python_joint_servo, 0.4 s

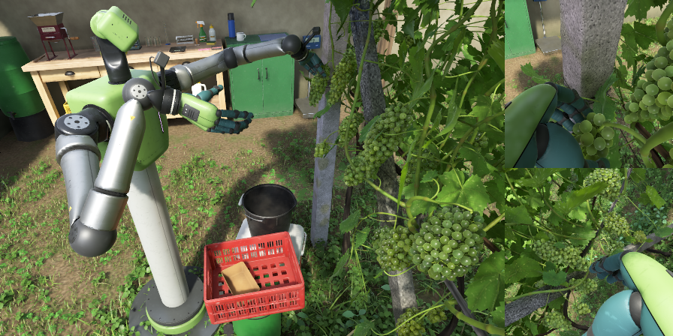R joints 65 43 -23 129 62 -84 138, 504 -114 1343, 38 92 -12, 81 -39 -44, 96, tips 15 -12 123, 21 106 124, 4 106 125, -13 107 122, -28 104 102. L joints 102 68 -86 87 42 -93 128, 615 586 1220, 63 15 -76, 22 -97 0, 52, tips 15 -13 124, 21 -82 125, 4 -78 125, -12 -78 122, -27 -83 111. Camera 823 -783 1635, -32 77 -55, 93 35 -5
right.servo_j([1.128, 0.745, -0.397, 2.246, 1.076, -1.462, 2.403])
right.gripper.move(0.096)
right.move_thumb(0.015, -0.012, 0.123)
right.move_index(0.021, 0.106, 0.124)
right.move_middle(0.004, 0.106, 0.125)
right.move_ring(-0.013, 0.107, 0.122)
right.move_little(-0.028, 0.104, 0.102)
left.servo_j([1.772, 1.183, -1.499, 1.515, 0.728, -1.620, 2.233])
left.gripper.move(0.052)
left.move_thumb(0.015, -0.013, 0.124)
left.move_index(0.021, -0.082, 0.125)
left.move_middle(0.004, -0.078, 0.125)
left.move_ring(-0.012, -0.078, 0.122)
left.move_little(-0.027, -0.083, 0.111)

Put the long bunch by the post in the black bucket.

left.servo_j([1.773, 1.183, -1.499, 1.515, 0.728, -1.621, 2.234])
left.gripper.move(0.048)
left.move_middle(0.004, -0.070, 0.125)
left.move_ring(-0.013, -0.077, 0.122)
left.move_little(-0.028, -0.088, 0.109)
